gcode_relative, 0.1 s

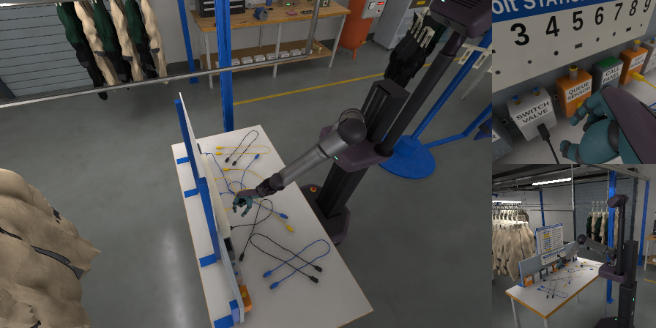R 698 167 113, 48 40 -79, 64 -76 1, 13, tips 15 27 124, 15 66 125, 6 44 74, -10 40 66, -21 39 59. Base. Camera 863 679 1087, -23 -61 -76, -94 34 1

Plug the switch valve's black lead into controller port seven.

G91 G1 X2.2 Y22.6 Z-7.5 A0.0 B0.0 C1.5 S12.5
